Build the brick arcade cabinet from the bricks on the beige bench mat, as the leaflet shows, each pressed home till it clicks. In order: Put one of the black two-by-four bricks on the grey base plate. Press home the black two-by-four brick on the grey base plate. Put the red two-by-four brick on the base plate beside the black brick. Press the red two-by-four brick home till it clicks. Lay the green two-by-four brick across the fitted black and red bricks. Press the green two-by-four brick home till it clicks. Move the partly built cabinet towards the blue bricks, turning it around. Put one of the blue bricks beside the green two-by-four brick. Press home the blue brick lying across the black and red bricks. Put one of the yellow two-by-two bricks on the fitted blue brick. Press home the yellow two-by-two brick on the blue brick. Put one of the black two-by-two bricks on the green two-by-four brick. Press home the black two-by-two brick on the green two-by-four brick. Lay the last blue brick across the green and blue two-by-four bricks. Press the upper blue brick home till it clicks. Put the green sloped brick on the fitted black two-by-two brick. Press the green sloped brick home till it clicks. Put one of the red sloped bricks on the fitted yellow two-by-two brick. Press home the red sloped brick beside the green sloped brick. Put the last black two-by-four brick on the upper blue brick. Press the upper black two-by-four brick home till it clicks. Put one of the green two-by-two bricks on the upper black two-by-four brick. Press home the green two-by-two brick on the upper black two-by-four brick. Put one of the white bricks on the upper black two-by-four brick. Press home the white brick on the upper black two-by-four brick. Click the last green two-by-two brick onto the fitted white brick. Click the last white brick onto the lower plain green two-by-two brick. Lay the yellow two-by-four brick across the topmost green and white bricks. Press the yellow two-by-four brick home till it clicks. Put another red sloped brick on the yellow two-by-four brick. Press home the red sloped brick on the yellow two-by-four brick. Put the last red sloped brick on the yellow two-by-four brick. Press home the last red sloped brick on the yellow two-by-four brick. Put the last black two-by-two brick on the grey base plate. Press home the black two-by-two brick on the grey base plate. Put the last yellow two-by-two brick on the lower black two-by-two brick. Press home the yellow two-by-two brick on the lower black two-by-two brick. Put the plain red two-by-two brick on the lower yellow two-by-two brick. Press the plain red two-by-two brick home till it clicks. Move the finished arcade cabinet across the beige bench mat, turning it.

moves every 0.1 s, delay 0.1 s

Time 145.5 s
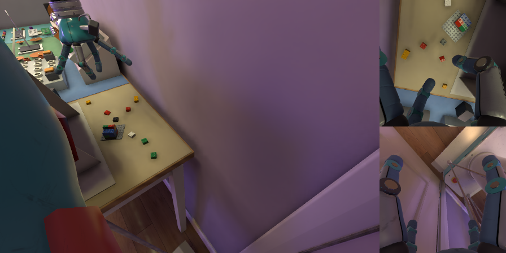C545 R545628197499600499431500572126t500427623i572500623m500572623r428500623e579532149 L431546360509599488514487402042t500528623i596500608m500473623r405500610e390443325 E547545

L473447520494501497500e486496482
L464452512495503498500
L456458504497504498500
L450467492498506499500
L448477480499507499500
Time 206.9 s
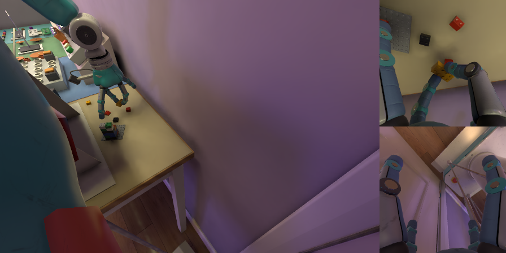C545 R545628197499600499431500572126t500427623i572500623m500572623r428500623e579532149 L438579358507600503412505548012t500513623i584500618m500487623r416500617e398467337 E547545

L495486454500535500500
L497488457500535500500
L500490463499535500500
L502492469499535500500
L503497479500535500500
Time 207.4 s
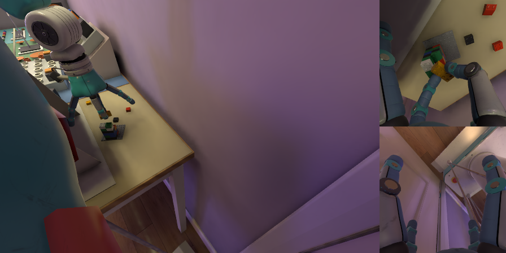C545 R545628197499600499431500572126t500427623i572500623m500572623r428500623e579532149 L437574336507600497461505592012t500513623i584500618m500487623r416500618e394460334 E547545

L503502489500531500500
L502503495500519500500
hold
hold
hold
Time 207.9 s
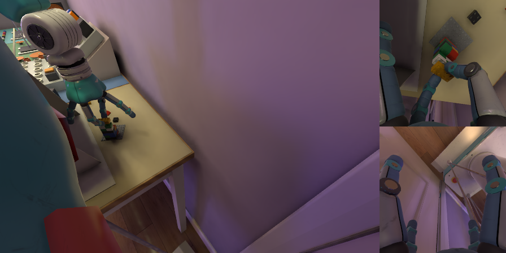C545 R545628197499600499431500572126t500427623i572500623m500572623r428500623e579532149 L438575333506600496490505599012t500513623i584500618m500487623r416500618e395461334 E547545

L500502500500501500500
L499505500500502500500
L499505499500502500500
L499503500
hold
hold
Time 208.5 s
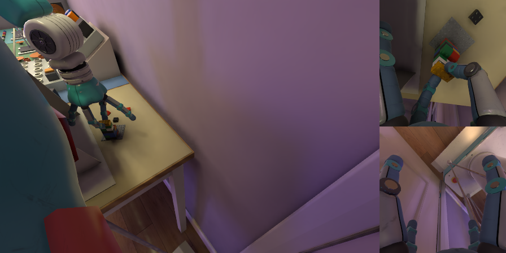C545 R545628197499600499431500572126t500427623i572500623m500572623r428500623e579532149 L438577333506600496492505600012t500512623i584500618m500487623r416500618e395463335 E547545

L499498500
L500497500
L500497501
L500498502
L500500501
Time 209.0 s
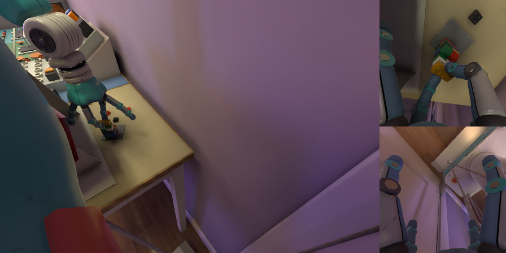C545 R545628197499600499431500572126t500427623i572500623m500572623r428500623e579532149 L438576333506600496492505600012t500512623i584500618m500487623r416500618e395462335 E547545

L500502500
hold
L499500500
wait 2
L500499500
L500498500t500496498m500506497r501500500
Lt500499499m500502499
Lt500501500m500499500r499500500
Lt500502500m500498500r499500500
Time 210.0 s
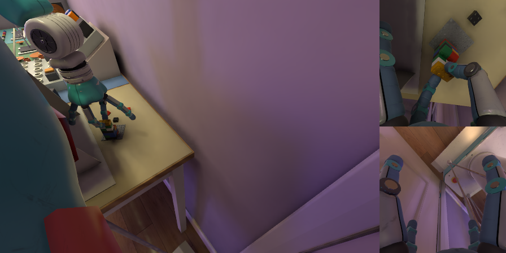C545 R545628197499600499431500572126t500427623i572500623m500572623r428500623e579532149 L438577333506600496492505600014t500514623i584500618m500486623r416500617e395463335 E547545

Lt500503500m500497500
Lt500504500m500496500
Lt500505500i506500496m500495500r495500496
Li509500494r491500494
Li510500493r490500493
Li507500494r492500494
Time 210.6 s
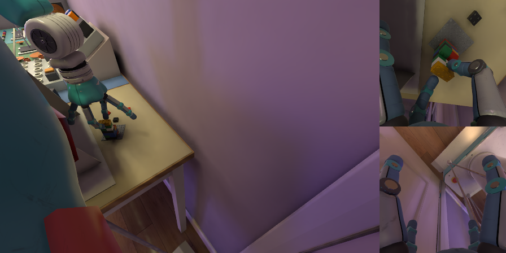C545 R545628197499600499431500572126t500427623i572500623m500572623r428500623e579532149 L438577333506600496492505600025t500519623i590500614m500481623r410500614e395463335 E547545

L500498499i505500496
L500492499500500501500r498500498
L499487501499500502500
L500489508498500503500r499500499
L501494514498500503500r497500498
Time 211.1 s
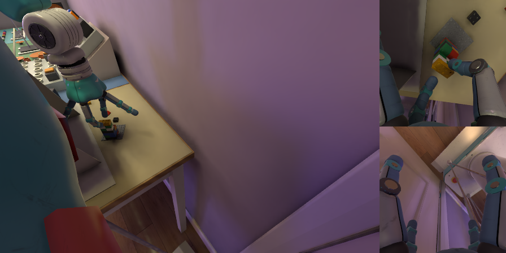C545 R545628197499600499431500572126t500427623i572500623m500572623r428500623e579532149 L438573334504600495492506600026t500519623i596500609m500480623r406500611e395460335 E547545

L501500511499500502500
L500504505499501502500r498500498
L499507501
L499508499500500500500
L498509498
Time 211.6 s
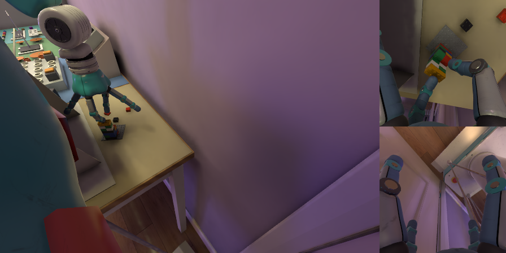C545 R545628197499600499431500572126t500427623i572500623m500572623r428500623e579532149 L438575338500600493493507599024t500520623i596500609m500482622r404500608e396462336 E547545

L498510499
L497511500m500495503e504508503
L497512501m500493505e504509503
L497511502m500491507e502508502
Lm500489508e503509502
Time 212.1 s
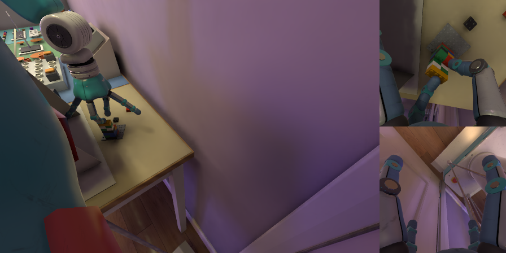C545 R545628197499600499431500572126t500427623i572500623m500572623r428500623e579532149 L438576337501600492492508599020t500519623i596500609m500486617r404500608e397463337 E547545

Lm500488509
Lm500486510
L497508504m500484511
L498498508m500483511
L500488512m500482510
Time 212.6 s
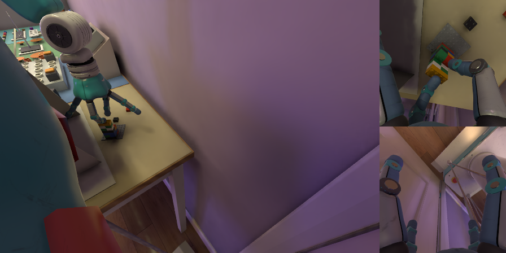C545 R545628197499600499431500572126t500427623i572500623m500572623r428500623e579532149 L438576338501600492492508599021t500519623i596500609m500485621r404500608e397462337 E547545

L506482511m500484506
L512477510501498500500m500498500
L516468512500493500500m500508496
L516458516499489500500m500511495
L509448517499485499500m500508496
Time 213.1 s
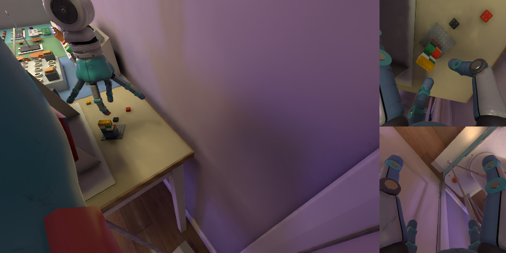C545 R545628197499600499431500572126t500427623i572500623m500572623r428500623e579532149 L443563344501600492485508599032t500520623i596500609m500474627r404500608e397454335 E547545

L500442517499481500500
L489440515498478500500
L479442513498476501500
L468447511498473502500
L460453508498471502500e487470462
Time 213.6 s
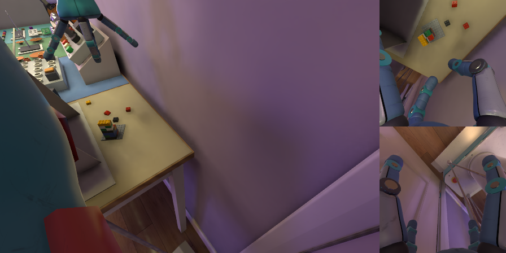C545 R545628197499600499431500572126t500427623i572500623m500572623r428500623e579532149 L438532352504600491448510585026t500520623i596500609m500480624r404500608e390433320 E547545

L452461506499470503500e488475461
L446469503499469504500
L442479499500467505500
L441488495500466506500
L442498491501466507500
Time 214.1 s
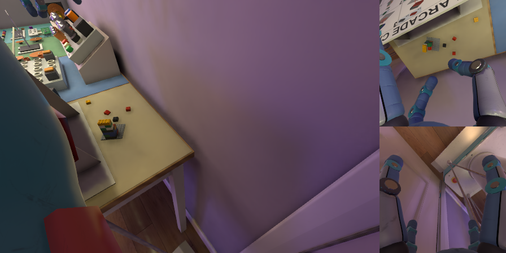C545 R545628197499600499431500572126t500427623i572500623m500572623r428500623e579532149 L410515354503600492409506541026t500520623i596500609m500480624r404500608e386421301 E547545

L444507487502466507500
L449515481502466507500
L455522476503466506500
L462530469504467506500
L469535462504468505500
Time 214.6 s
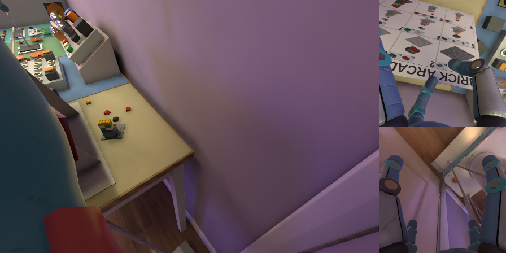C545 R545628197499600499431500572126t500427623i572500623m500572623r428500623e579532149 L382523344495600496403494477026t500520623i596500609m500480624r404500608e388417296 E547545

L478538456503471504500
L487540453503474503500
L495540452503479502500
L499539451503483500500
L500538452502488499500
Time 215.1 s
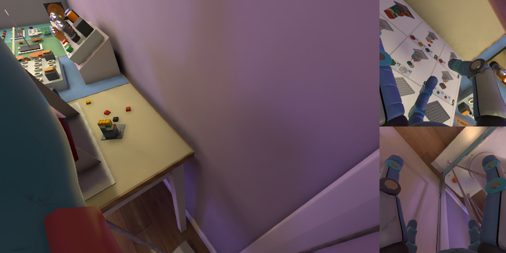C545 R545628197499600499431500572126t500427623i572500623m500572623r428500623e579532149 L374544319491600498425492434026t500520623i596500609m500480624r404500608e390422309 E547545

L499539452501493498500
L497540452501497498500
L494540454501500498500
L490540454501501497500
L487540457501500497500e488570507
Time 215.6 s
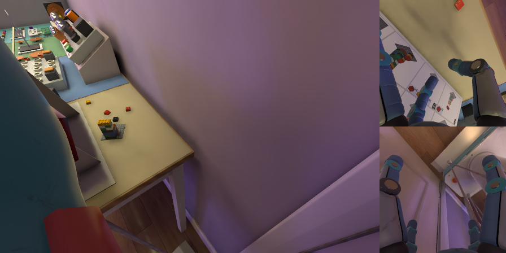C545 R545628197499600499431500572126t500427623i572500623m500572623r428500623e579532149 L372567293495600499432496427026t500520623i596500609m500480624r404500608e386453325 E547545

Re499500500 L485537463501500497500e487562495
L484533469500500498500
L486526477500500499500
L489519484500500499500
L494509492
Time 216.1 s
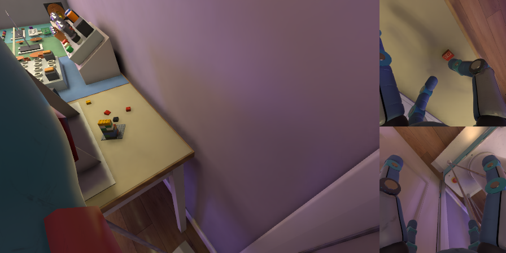C545 R545628197499600499431500572126t500427623i572500623m500572623r428500623e579532149 L365585275500600500431500427026t500520623i596500609m500480624r404500608e381479321 E547545

L498502498
hold
hold
hold
L500505501
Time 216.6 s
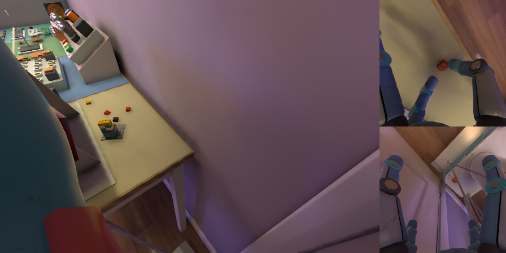C545 R545628197499600499431500572126t500427623i572500623m500572623r428500623e579532149 L364586274500600500431500427026t500520623i596500609m500480624r404500608e381480320 E547545

L500510502
L500511501
L500509500
hold
hold
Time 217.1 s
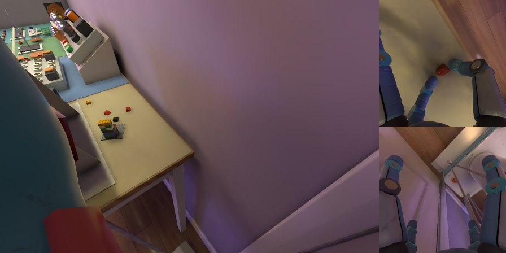C545 R545628197499600499431500572126t500427623i572500623m500572623r428500623e579532149 L364591275500600500431500427026t500520623i596500609m500480624r404500608e381484320 E547545

L500499500
Lt500495500m500506500
hold
Lt500495500m500506500
Lt500495500m500507499
Lt500495500m500506499
